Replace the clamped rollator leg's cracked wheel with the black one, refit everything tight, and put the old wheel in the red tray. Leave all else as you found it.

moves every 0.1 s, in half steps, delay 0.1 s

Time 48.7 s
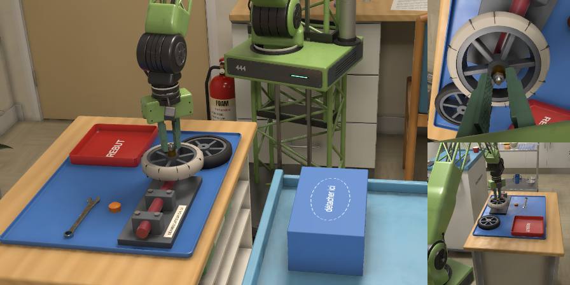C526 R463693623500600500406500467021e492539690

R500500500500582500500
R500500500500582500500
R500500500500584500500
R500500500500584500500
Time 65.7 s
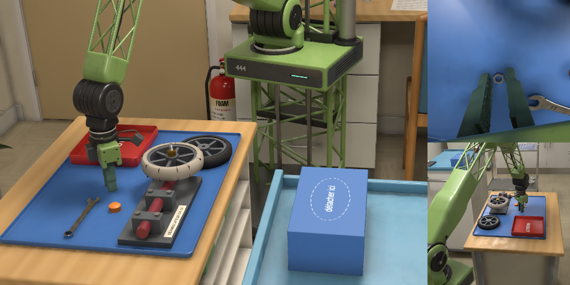C526 R424720627500600500538500407020e461563684

hold
R500486500
R502470500500500500515
R508442500
R516424498
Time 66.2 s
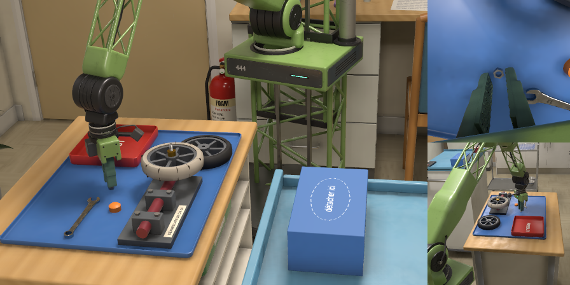C526 R424715627500600500538500407024e462560685

R534410496
R554412494
R574424491
R586438491
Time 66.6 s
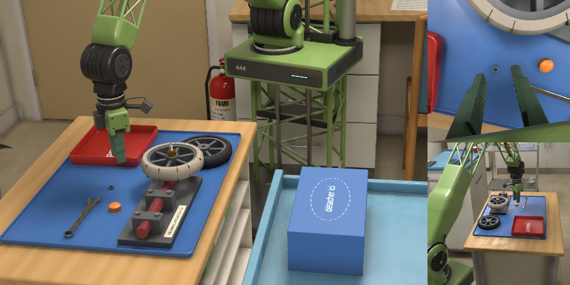C526 R433696626500600500538500407035e471548692

R596456491
R598466490
R588478490
R572486492
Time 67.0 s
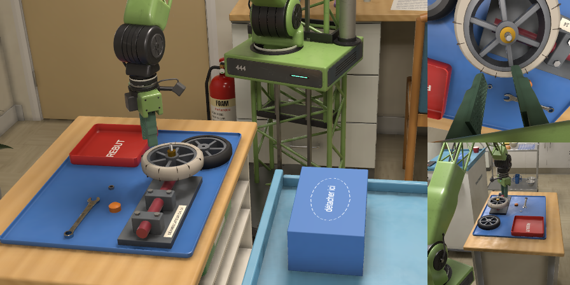C526 R454687624500600500538500407035e486538694

R550494495
R530498497
R514500497
hold
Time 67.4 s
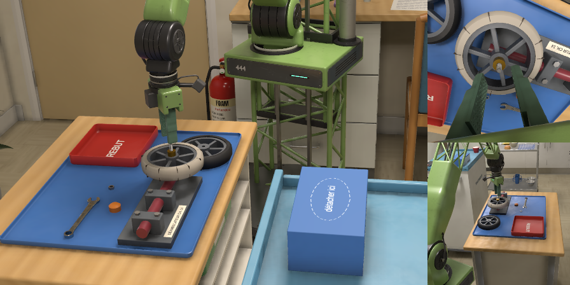C526 R463686623500600500538500407035e493536694

hold
hold
R498512500500500500494
R498524500
R498538500
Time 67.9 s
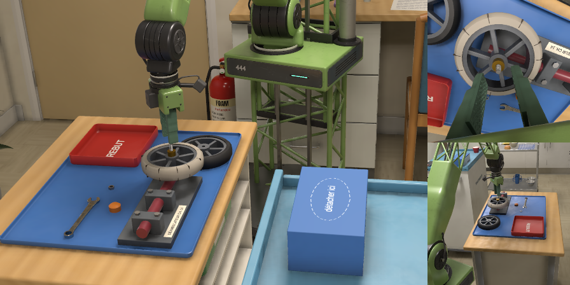C526 R463687623500600500538500407028e493537692

R500544500
R500536500
R500522500
R500510502
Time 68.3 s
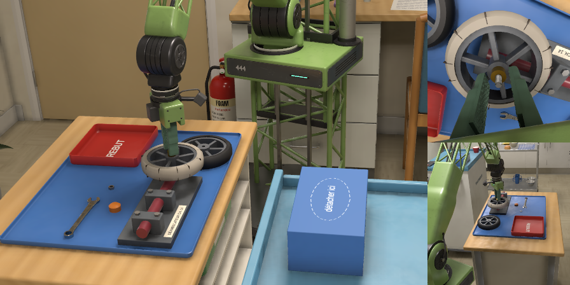C526 R463695623500600500538500407029e491540689

hold
hold
R500498500500500500472
hold
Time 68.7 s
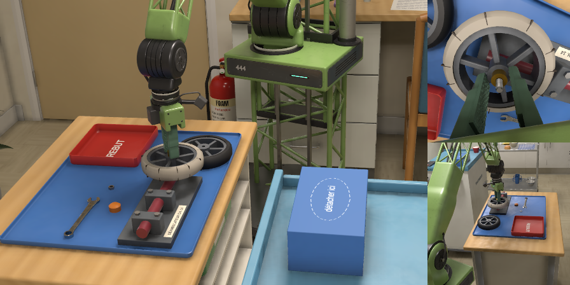C526 R463696623500600500538500407029e491541688

hold
hold
hold
hold
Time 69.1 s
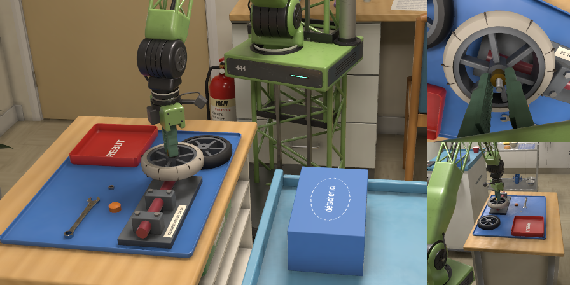C526 R463696623500600500538500407019e491541688

hold
hold
R500488500
R500472500
R500452500
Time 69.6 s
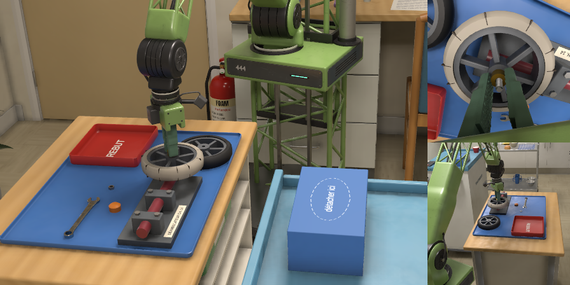C526 R463695623500600500538500407018e491541689

R498444500
R485448507
R469466515
R445500527
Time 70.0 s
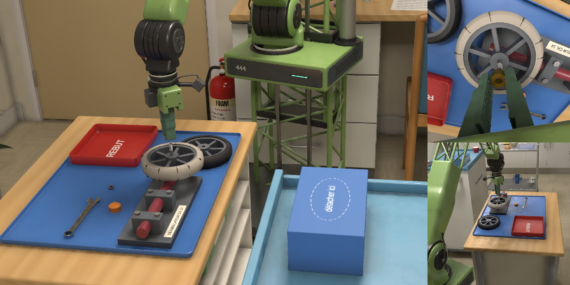C526 R462684624500600500538500407018e493535695

R426526537
R417548541
R421560540
R426570537
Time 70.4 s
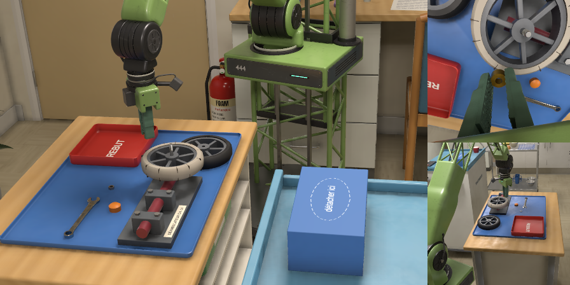C526 R447688631500600500538500407018e483537697

R430576536
R442580532
R452580525
R469570515
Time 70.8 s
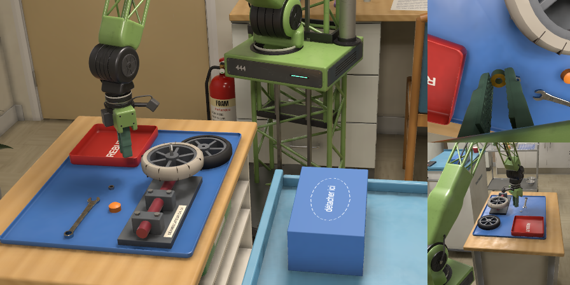C526 R431707640500600500538500407018e466549693

R481558508
R493540504
R498524500
R500510500
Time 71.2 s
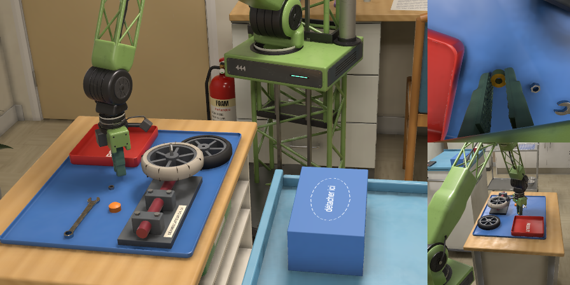C526 R428718641500600500538500407018e461556690

R502504500500500500510
hold
hold
hold
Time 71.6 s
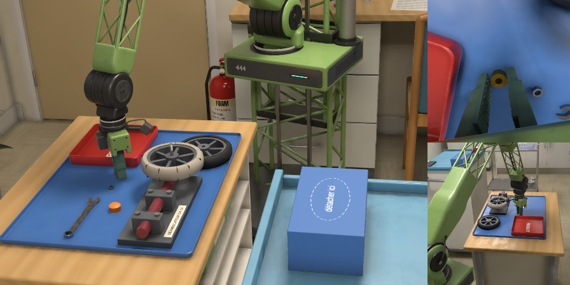C526 R428719641500600500538500407028e461556690

hold
hold
R500482500
R502460500500500500516
R511434495
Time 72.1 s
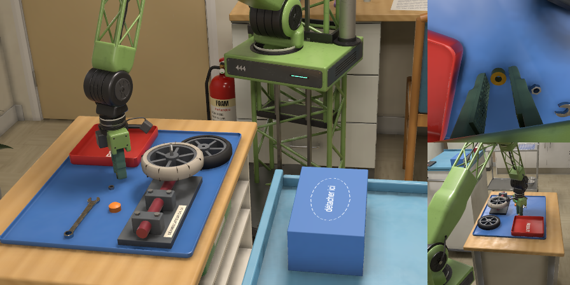C526 R428715641500600500538500407028e463553692

R524418486
R542414478
R557420471
R568430464
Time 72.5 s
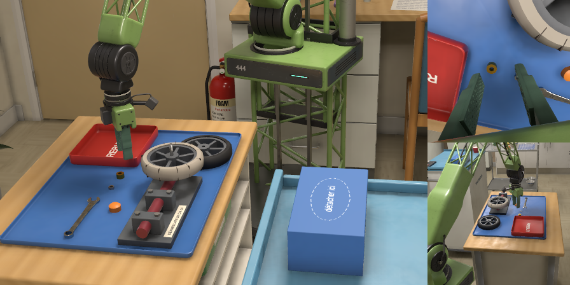C526 R435699638500600500538500407044e470545696

R576438462
R581450459
R583460459
R576474462
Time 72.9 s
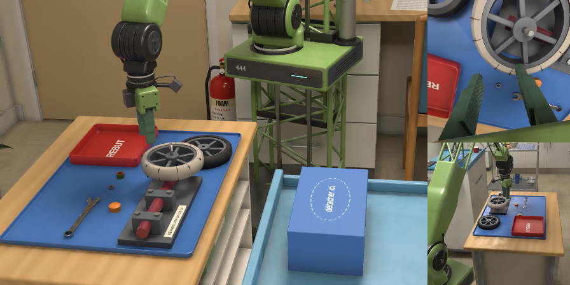C526 R451687629500600500538500407044e484536697

R560488468
R538504479
R520510489
R507508496
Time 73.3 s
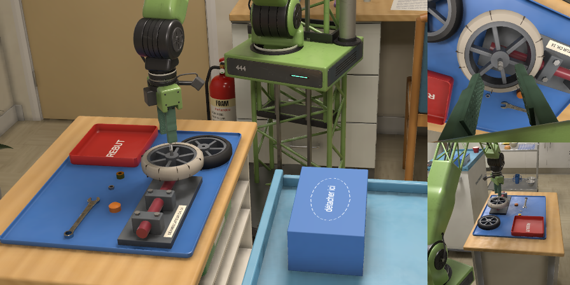C526 R463685624500600500538500407044e493535695

hold
hold
R498514500500500500492
R498528500
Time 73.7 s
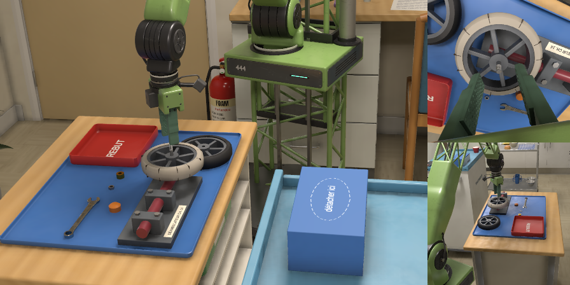C526 R463686623500600500538500407044e493535694

R498544500
R500550500
R500542500
R500526500
